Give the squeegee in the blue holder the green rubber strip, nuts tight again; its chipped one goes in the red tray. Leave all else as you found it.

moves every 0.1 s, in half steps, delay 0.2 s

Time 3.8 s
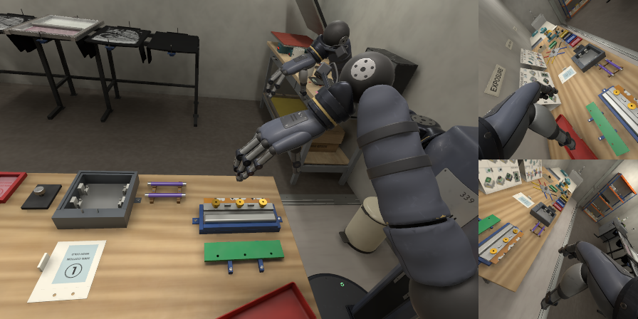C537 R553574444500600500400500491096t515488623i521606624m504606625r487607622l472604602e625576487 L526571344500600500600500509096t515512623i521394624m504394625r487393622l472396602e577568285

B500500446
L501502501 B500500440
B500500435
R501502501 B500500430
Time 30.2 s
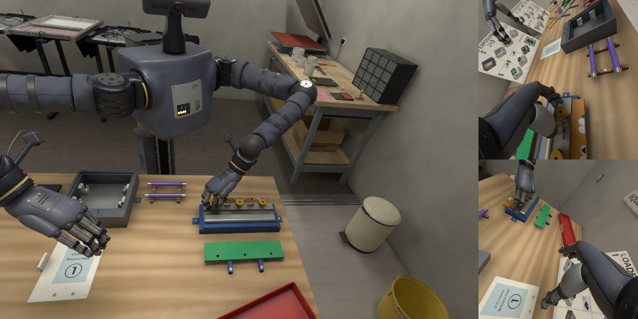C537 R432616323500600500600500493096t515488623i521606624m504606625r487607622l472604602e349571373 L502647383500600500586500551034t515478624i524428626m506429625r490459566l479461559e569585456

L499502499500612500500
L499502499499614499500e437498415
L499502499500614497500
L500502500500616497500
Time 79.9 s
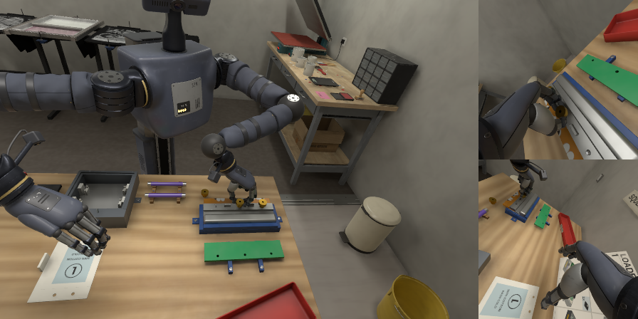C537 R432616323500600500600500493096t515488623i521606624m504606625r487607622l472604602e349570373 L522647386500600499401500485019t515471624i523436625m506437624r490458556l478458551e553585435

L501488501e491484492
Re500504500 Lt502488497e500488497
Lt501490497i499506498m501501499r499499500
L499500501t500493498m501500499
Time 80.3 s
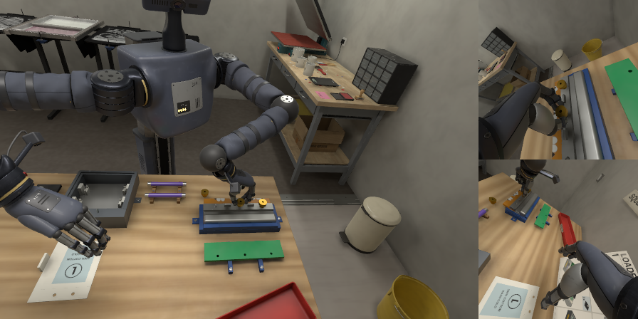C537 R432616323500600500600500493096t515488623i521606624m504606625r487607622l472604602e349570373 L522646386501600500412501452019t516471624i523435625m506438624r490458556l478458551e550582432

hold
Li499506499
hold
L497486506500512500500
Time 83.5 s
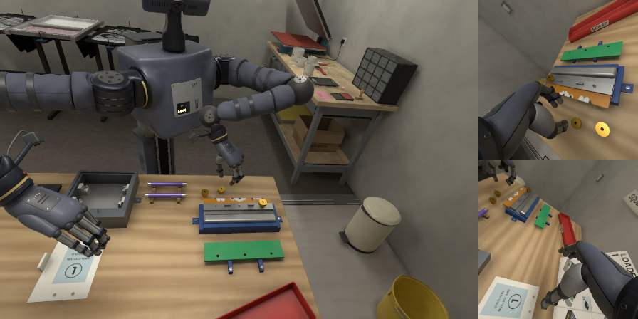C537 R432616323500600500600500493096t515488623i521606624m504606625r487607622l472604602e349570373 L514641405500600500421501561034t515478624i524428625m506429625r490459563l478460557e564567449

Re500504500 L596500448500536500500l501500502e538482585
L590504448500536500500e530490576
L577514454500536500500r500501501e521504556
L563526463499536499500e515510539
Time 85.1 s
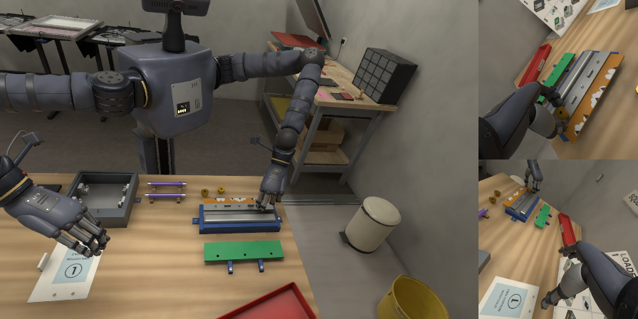C537 R432616323500600500600500493096t515488623i521606624m504606625r487607622l472604602e349571373 L542647388501600500538500592035t515478624i524428625m507428625r490460566l479460559e573556474

L500502503500562500500
L499502501500570500500
L500502500500582500500e493556466
R500502500 L499502499500598500500
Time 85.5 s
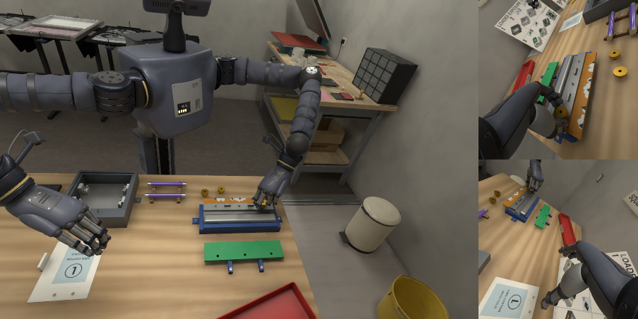C537 R433616323500600500600500493096t515488623i521606624m504606625r487607622l472604602e349571373 L542647389501600500568499574035t515478624i524428625m507428625r490460566l479460559e577571477

L499502499500610500500e472532416
L500502500500616500500
L500502500501616499500e452510397
L500502500501616499500
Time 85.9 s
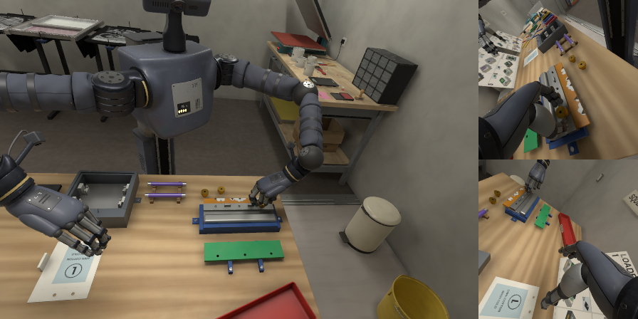C537 R433616323500600500600500493096t515488623i521606624m504606625r487607622l472604602e349571373 L542647389500600499600500500035t515478624i524428625m507428625r490460566l479460559e572582461

L500502500500616497500e442494407
L500502500500616497500
L501502501501616496500e449484435
L501502501501614496500
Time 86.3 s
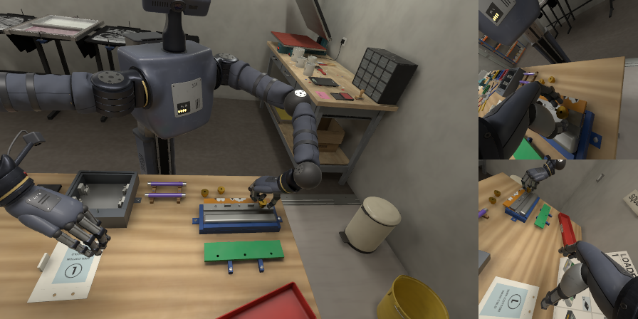C537 R433616323500600500600500493096t515488623i521606624m504606625r487607622l472604602e349570373 L541647388499600499567500425035t515478624i524428625m507428625r490460566l479460559e561582443

L503500500501586496500
L503500500500542497500
hold
hold
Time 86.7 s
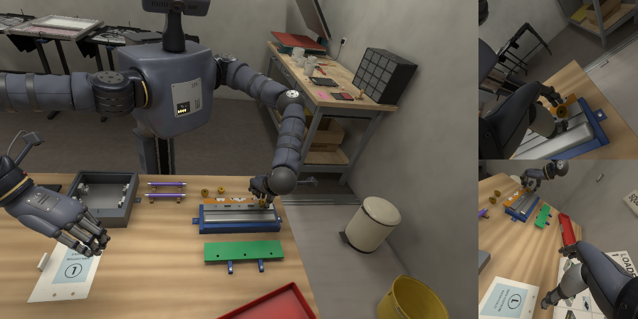C537 R432616323500600500600500493096t515488623i521606624m504606625r487607622l472604602e349571373 L541647388500600500513500401035t515478624i524428625m507428625r490460566l479460559e555580436

L501502501
hold
L500502500t500496500i500505500m500504500
L500506500500498500500t500489500i500512500m500511500e499498499
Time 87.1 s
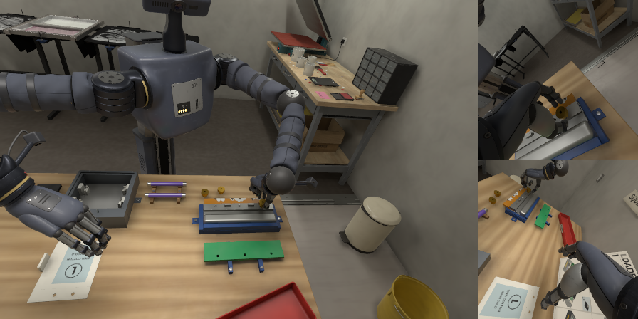C537 R433616323500600500600500493096t515488623i521606624m504606625r487607622l472604602e349571373 L542647389500600500513500401035t515478624i524428625m507428625r490460566l479460559e555580436

L501508501i500512500m500511500e499496499
L501506501t500500501i500501500m499500500
Lt501495498i499500499m499499499r500499499l500500499
Lt502487496i498504498m499503498r500500497l500500497
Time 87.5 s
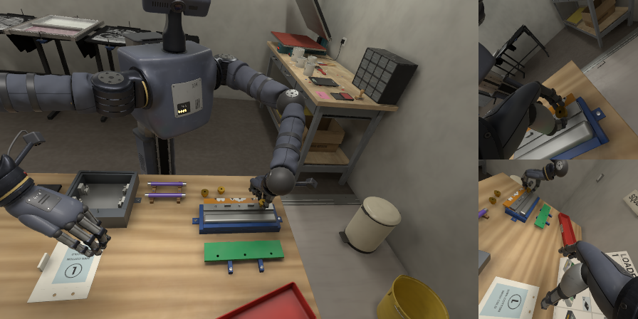C537 R433616323500600500600500493096t515488623i521606624m504606625r487607622l472604602e349571373 L542648389500600500514500401022t515473625i524436626m507435626r490460566l479460559e555579436

L500502500500490500500t502483494i499507497m500506497
L499502501500448500500t501486496r500500497l501499498
L499502501500408500500t502484495i499510497m500508497r500500497l501499498e526516530
L501502501500390500500m500508498l501499498
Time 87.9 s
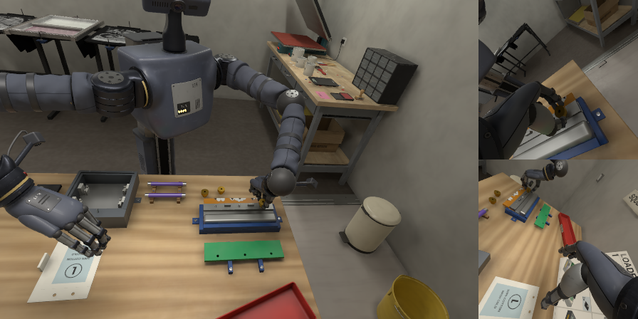C537 R432616323500600500600500493096t515488623i521606624m504606625r487607622l472604602e349571373 L542648388501600500528500404020t515470623i524436625m506435624r490460563l478460556e556580437

L500500500499386501500t501490498i499506499m500505499r500500497l500500498e550510564
L500500500499386501500l500500498
L500502500500386500500t502488497i498507498m500506498r500499497l500500498e555500588
L500502500500386500500t502489497i498506498m500505498l500499498
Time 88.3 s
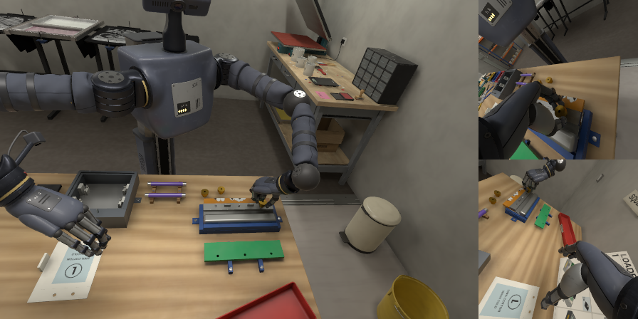C537 R433616323500600500600500493096t515488623i521606624m504606625r487607622l472604602e349570373 L542648389501600500589499455020t514471624i524436625m506435625r490460560l478459554e565583450

L500502500500386500500r500499498l500499498e545486598
Re500504500 L500502500497386500500t502488497i499507498m499506498r500499498
L500502500497390500500e529464583
L500502500499404501500t502486496r500499499e514446552
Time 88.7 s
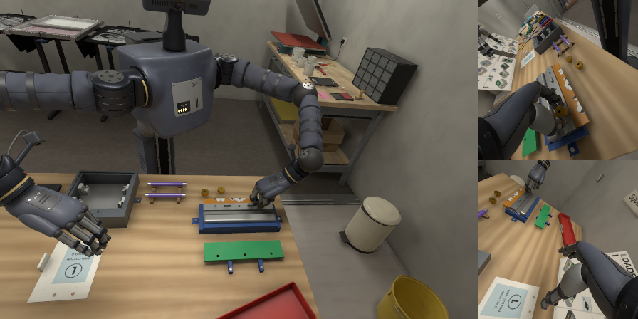C537 R433616323500600500600500493096t515488623i521606624m504606625r487607622l472604602e349570373 L542648389501600501593499536020t515471624i524436625m506435624r490459557l478458551e575580469

L501502499499420501500t503484496i499508498m500507498r500498499
L500502497499430499500t503485496e493418504
L500502497500442500500t502489497i499506498m500505498
L501502499499456501500e477418472
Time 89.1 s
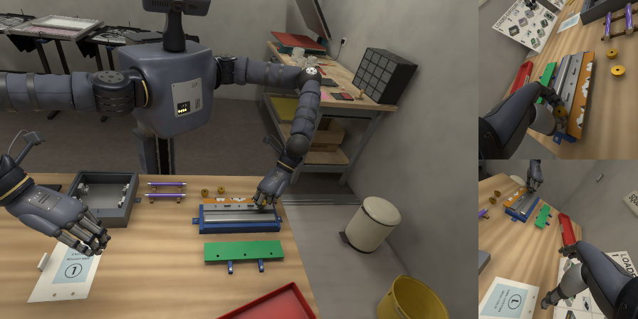C537 R433616323500600500600500493096t515488623i521606624m504606625r487607622l472604602e349571373 L542648389501600500555499584019t515471624i524437625m506436625r490457556l478458551e576567477

L503502497499464501500e471424467
L501502499500466500500i499505499e475444471
L499502501501466501500t502488497i498506499
L500502500501466501500
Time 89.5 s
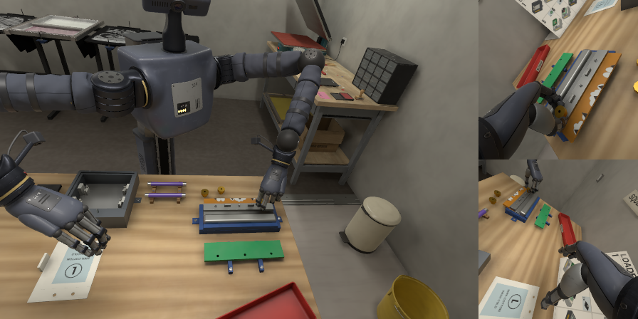C537 R432616323500600500600500493096t515488623i521606624m504606625r487607622l472604602e349571373 L542648389501600500529500596020t515471624i524437625m506436624r490457556l478458551e571552471

L501504499500460500500t502489497e528566532
L501504501500440500500i499505498
L503502500500418500500t502487496i499506498m500506498
L504502498499402499500t502486496i499507498m500507498
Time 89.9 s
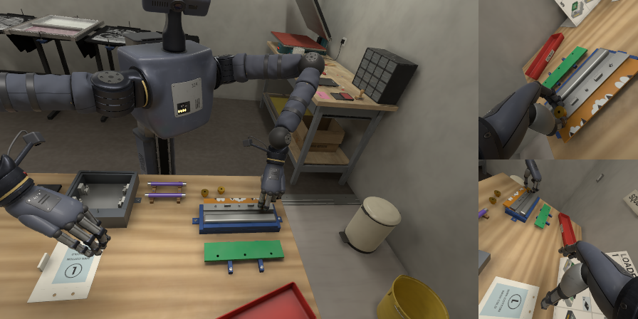C537 R433616323500600500600500493096t515488623i521606624m504606625r487607622l472604602e349571373 L541648389500600500504500600019t515471624i523437625m506435624r490457556l478458551e574557474

L503502497499392499500t502484495i499508497m500508497e485538437
L501502499500386500500
L501502499500384500500i499508498e465530409
Re500504500 L501502499501384499500i499507498e456520406
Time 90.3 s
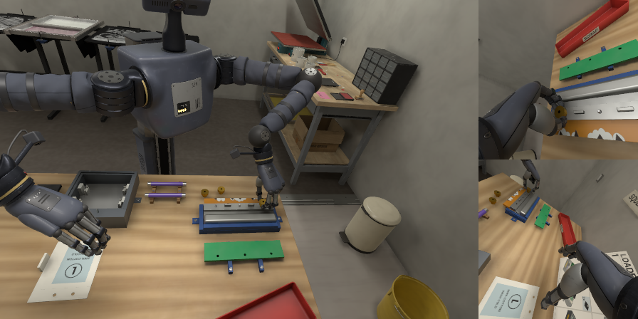C537 R432616323500600500600500493096t515488623i521606624m504606625r487607622l472604602e349570373 L542648389500600500429500571019t515471624i524437625m506436624r490457556l478458551e573571465

L501502501501386499500e451520409
Re500496500 L501502501501386499500
L501502501501384501500e456532436
L500502503501386501500t502485496i499506498m500507498e456502442
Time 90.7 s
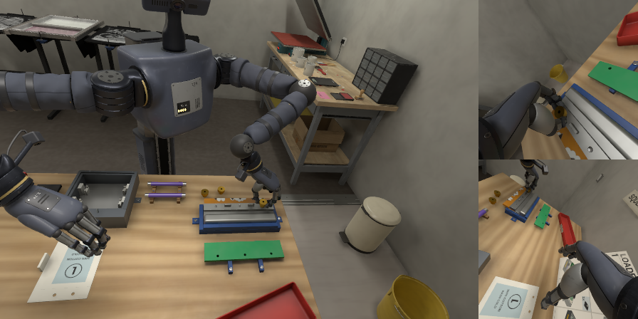C537 R432616323500600500600500493096t515488623i521606624m504606625r487607622l472604602e349570373 L542648388500600499400500495019t515471624i524438625m506436624r490457556l478458551e564577448

Re500498500 L499502501501386501500t502484495i499507498e453466445
L499502501500414500500e462462459
L499502501500460500500m499508497
Lt502487496i498506498m499507497
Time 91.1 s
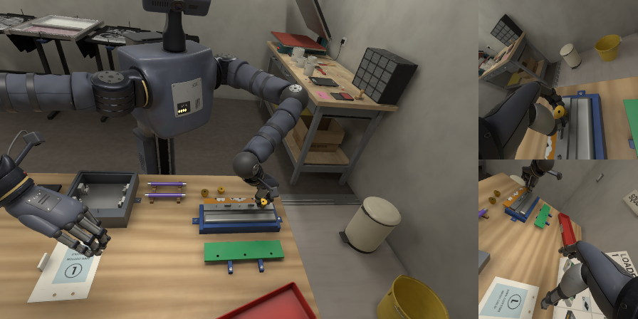C537 R433616323500600500600500493096t515488623i521606624m504606625r487607622l472604602e349571373 L542648389500600500432500427019t515470624i524437625m507435625r490457556l478458551e555574437

L500502500500500500500t501489497i498505498
Lt501487496i498506498
L499502501t501486496i499507498
Lt501491498i500505499m500505499e506514505
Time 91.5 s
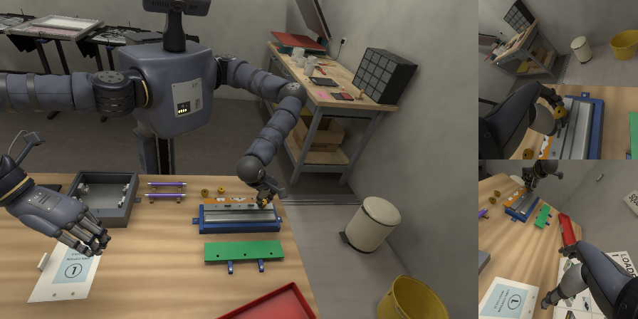C537 R433616323500600500600500493096t515488623i521606624m504606625r487607622l472604602e349571373 L542648389500600500435500424019t515471624i524437625m506436624r490457556l478458551e555573436

Le512532508
Lt501489498m500506498e512548514
Lt501488497e507552510
Lt500493498i499503499m500504498
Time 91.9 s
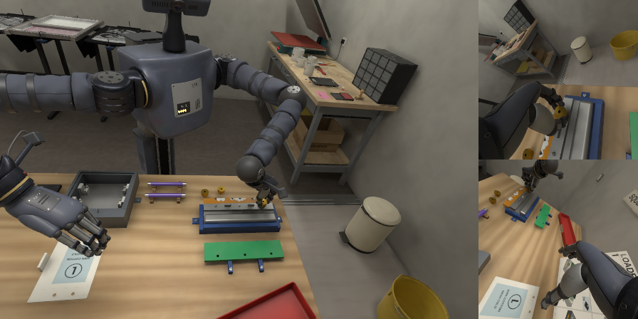C537 R433616323500600500600500493096t515488623i521606624m504606625r487607622l472604602e349571373 L542648389500600500434500424019t515471624i524437625m506435625r490457556l478458551e556576437

Lt500499500i500501500m500501500
L500500500500502500500t500501500i500498500m500498500
L500498500t500503500i500497500m500497500
L500496500500522500500t500504500i500496500m500496500
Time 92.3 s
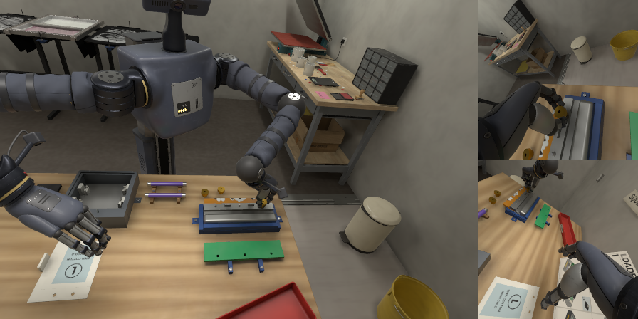C537 R433616323500600500600500493096t515488623i521606624m504606625r487607622l472604602e349571373 L542648389500600500434500425021t516472624i525436625m506434625r490457556l478458551e557583439

L500496500500564500500t500505500i500495500m500495500r500501502l500501501
L501500501500600500500i500495500m500497500r500502504l500501504e528460529
L500500503500612500500i499497500r500503505l500501503
L500500503500614500500r500501506l501501505e537454551
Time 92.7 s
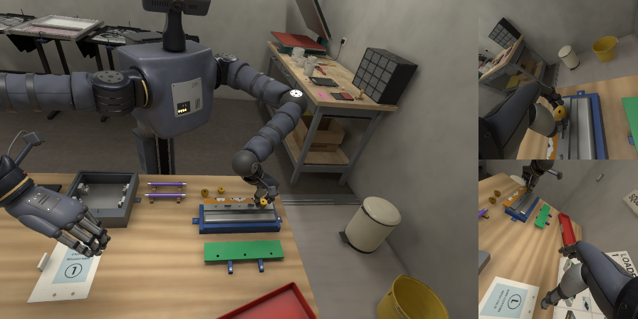C537 R432616323500600500600500493096t515488623i521606624m504606625r487607622l472604602e349571373 L542647388500600500409500458032t515477624i525430625m506429625r490458558l478459552e560578442

L500500500500614500500l500500503
L500502500500614500500r500500503l500500503e543460577
Re500496500 L500500500500614500500r500500502
L501500501500612500500r500500502
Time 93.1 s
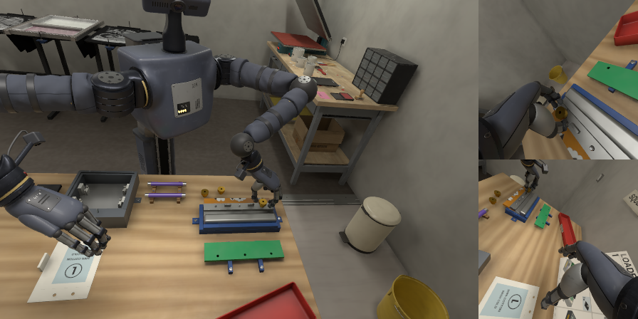C537 R433616323500600500600500493096t515488623i521606624m504606625r487607622l472604602e349572373 L542647388500600500408500539033t515477624i524429625m506429625r490459564l478460557e568569455

L501500501500612500500r500500502l501501502
L501504501501608501500l501500501e522476576
L503502500500600503500l501500501
L501502499500590503500l500501501e493444519
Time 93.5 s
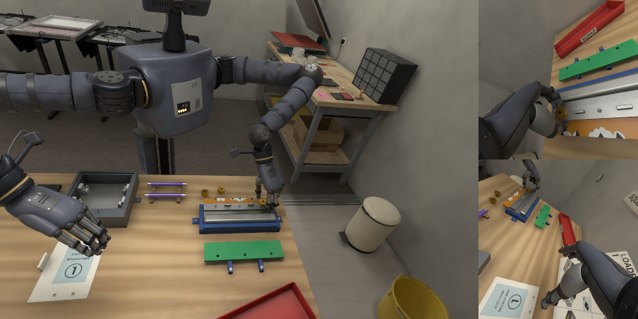C537 R433616323500600500600500493096t515488623i521606624m504606625r487607622l472604602e349571373 L542647389501600501466499594033t515478624i524429625m506429625r490459566l479460559e575564472

L503500497499568501500
L501498496499546501500
L501500499499534501500
L504500498500530500500e485474483
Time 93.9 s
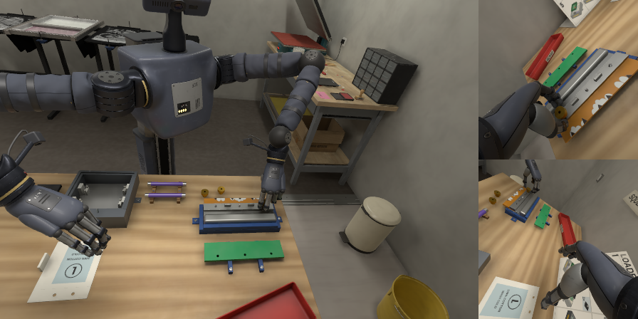C537 R433616323500600500600500493096t515488623i521606624m504606625r487607622l472604602e349571373 L541647389500600501517499598033t515478624i524429625m506429625r490460566l479461560e572553472

L503500497499528499500
L501502499500530500500
L501502501500532500500
L501502501500538500500
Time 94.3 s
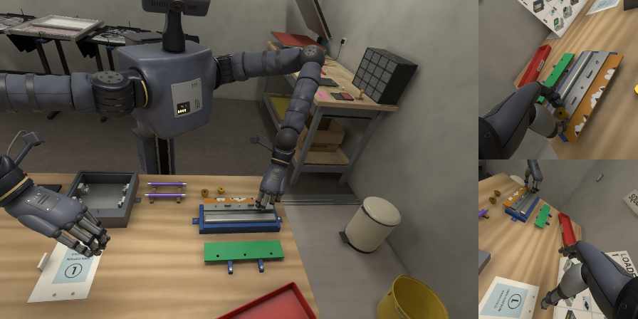C537 R432616323500600500600500493096t515488623i521606624m504606625r487607622l472604602e349571373 L542647388501600500538500592033t515478624i524429625m506429625r490460566l478461560e573555473

L500502500500554500500
L500502500500566500500
L500502500500578500500e499564480
L501502501500594500500
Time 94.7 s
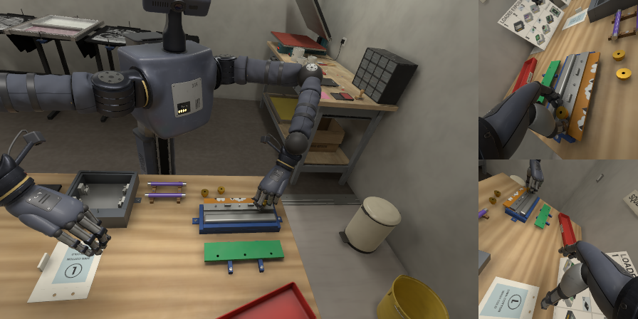C537 R433616323500600500600500493096t515488623i521606624m504606625r487607622l472604602e349571373 L542647389500600500564499577033t515478624i524429625m506429625r490460566l478461560e576568477

L500502500500608500500e477538426
L499502499500614500500
L499502499501616499500e455512402
L499502501501616499500
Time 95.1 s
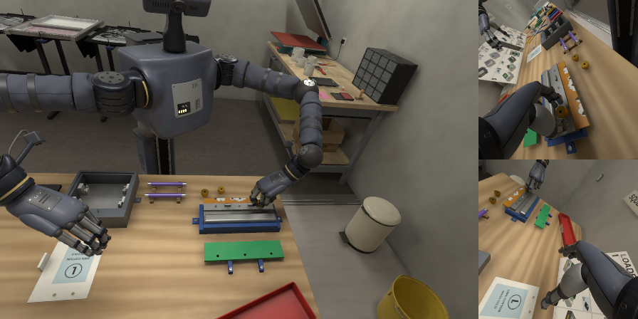C537 R433616323500600500600500493096t515488623i521606624m504606625r487607622l472604602e349572373 L542647389500600499600500507033t515478624i524429625m506429625r490460566l478461560e572581463

L500502500501616499500e442496410
L501502501500616497500
L503502500501616496500e446482432
L503502500501614496500
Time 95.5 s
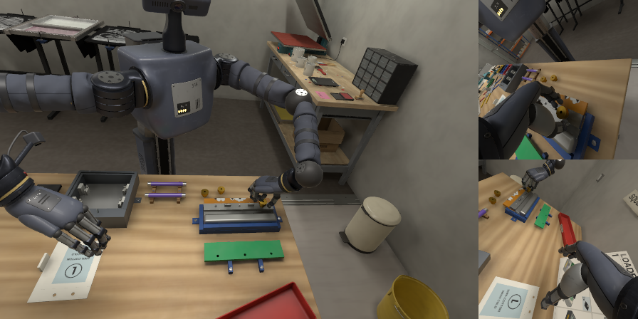C537 R433616323500600500600500493096t515488623i521606624m504606625r487607622l472604602e349571373 L541647389499600499572500430033t515478624i524429625m506429625r490460566l478461560e562582444

L503500500501602496500t500494500i500505500m500505500
L503504500500562497500t500488500i500511500m500511500
L503506500t500497500i500504500m500502500
Lt500496499i500501500m500500499r500500499l500499499
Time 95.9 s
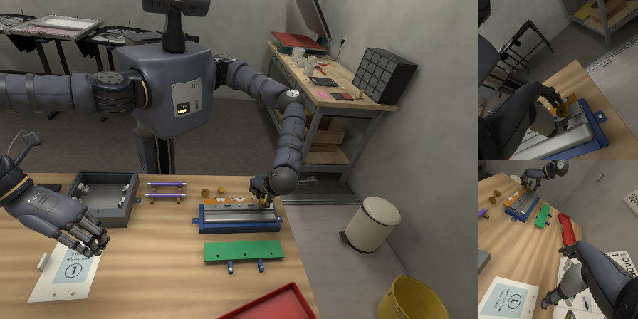C537 R432616323500600500600500493096t515488623i521606624m504606625r487607622l472604602e349571373 L541647389500600500513500401023t515472624i524434625m506434625r490460566l478461560e555579436

L503504500500484497500t501491497i499503498m500502498r500500497l501500497e500494500
L500504500499442499500t501486496i499505498m500505498l501500497
L500502500500406500500t501488497r500500497l501499497
L501502501500388500500t501488497i499507499m500506499r500500497l501499497e539514546
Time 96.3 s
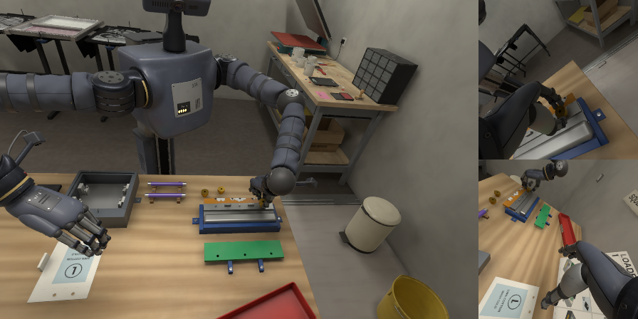C537 R432616323500600500600500493096t515488623i521606624m504606625r487607622l472604602e349571373 L542648388501600500529499404021t515470624i524435625m506434624r490460564l479461558e556579437

L501502501499386501500
L500502503499386501500r500500497l500500498e558504582
L499502501499386501500i499506498l500500498
L500502500500386500500t502488497r499500497l500500498e552494599
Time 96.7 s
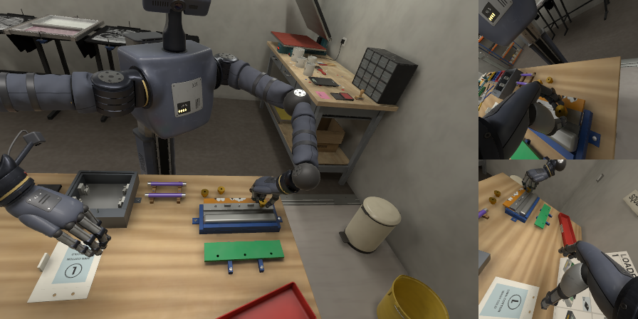C537 R433616323500600500600500493096t515488623i521606624m504606625r487607622l472604602e349571373 L542648389500600500590500456020t515470624i524436625m506435625r491460560l479460555e565582450

L500502500500386500500
L500502500500386500500r500499498l500499498e537474592
L500502500497390500500
L499502499497404500500e514448555
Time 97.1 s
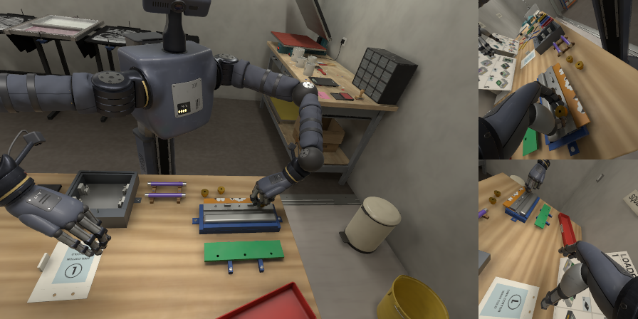C537 R433616323500600500600500493096t515488623i521606624m504606625r487607622l472604602e349571373 L542648389501600501593499537020t515471624i524436625m506435625r490460558l479460552e575579469

L500502497499416501500t503488497r499499499l500499499
L500502497499428501500e489410497
L499502499499448501500t502489497i499504499r499499499
L499502499500466500500t502488497r500498499
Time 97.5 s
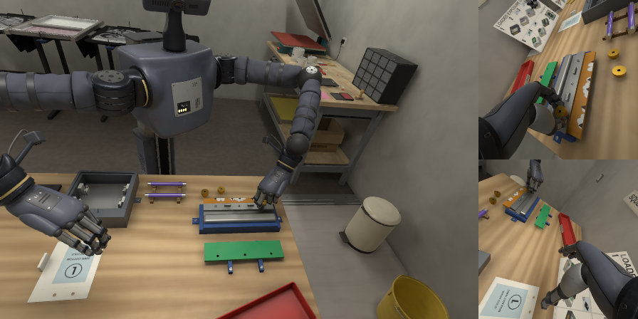C537 R433616323500600500600500493096t515488623i521606624m504606625r487607622l472604602e349571373 L542648389501600500553500585020t515471624i524436625m506435625r490458556l478458551e576565476

L500502497500474500500
L500502497500476500500t503487496i499505499m499505498
L499502499500476500500e465438459
L499504499500476500500
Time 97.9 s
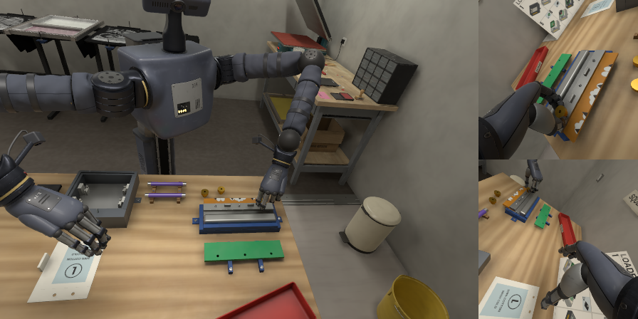C537 R433616323500600500600500493096t515488623i521606624m504606625r487607622l472604602e349571373 L542648389501600500534500594020t516471624i524436625m506435625r490457556l478458551e571551471

L499504499501476501500
L499502499501476501500
L501502499500474500500e531560534
L500504500500456500500
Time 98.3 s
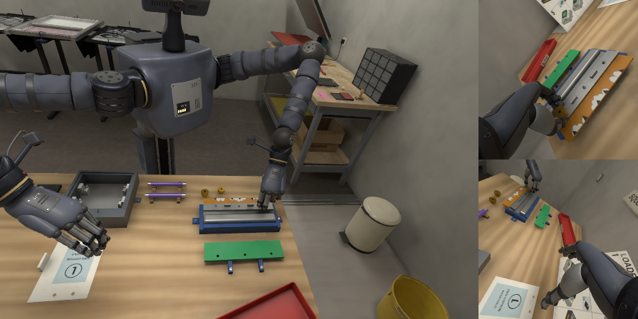C537 R432616323500600500600500493096t515488623i521606624m504606625r487607622l472604602e349571373 L542648389500600500520499598020t515471624i523436625m505436624r490457556l478458551e569548469

L500504500500428500500
L500502497500408500500e508562483
L503502497499394499500
L503502497499388499500e481534427
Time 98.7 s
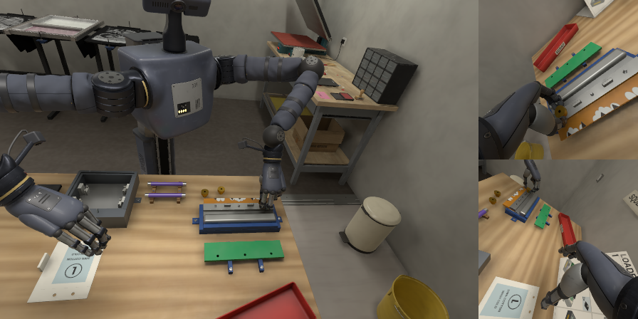C537 R433616323500600500600500493096t515488623i521606624m504606625r487607622l472604602e349571373 L542648389500600501472499596020t515470624i523436625m505435624r490457556l478458551e575564473

L501502499500384500500e469528413
L501504499500382500500
L501502499501382499500e458534413
L503502500503384500500e452524419
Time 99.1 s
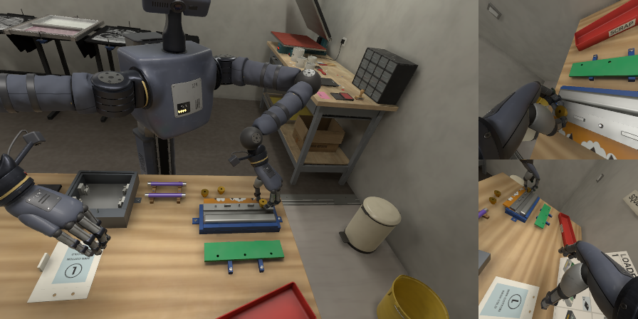C537 R432616323500600500600500493096t515488623i521606624m504606625r487607622l472604602e349572373 L542648389500600499411500545020t515471624i523436625m505436624r490457556l478458551e570571457

Re500492500 L503504500503384500500e453526431
L501502501503382500500e460534443
Re500494500 L501504501501382501500e458508449
L501504501501398501500e461478457
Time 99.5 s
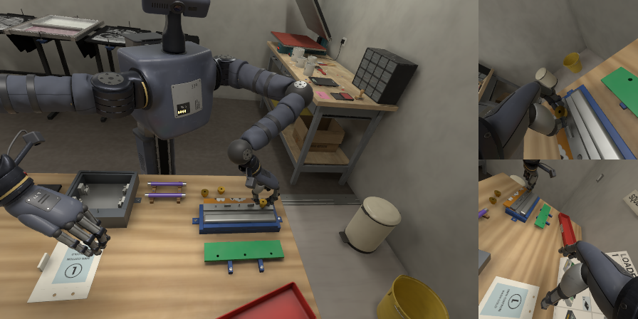C537 R432615323500600500600500493096t515488623i521606624m504606625r487607622l472604602e349571373 L542648388501600499407500464020t515471624i523436625m505436624r490457556l478458551e560576442

L501502501503440500500
L501502501501478501500
hold
Lt502488497
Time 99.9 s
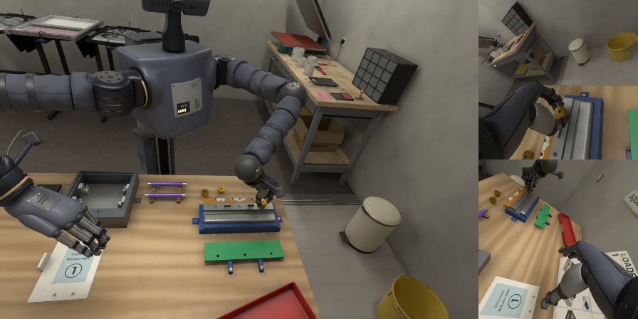C537 R432616323500600500600500493096t515488623i521606624m504606625r487607622l472604602e349571373 L542648388501600499433501426020t515470624i523436625m505435624r490457556l478458551e555574437

hold
Le506526503
Lt502489497i499504499e510548510
Lt502492498i499503499m501504498e510552512
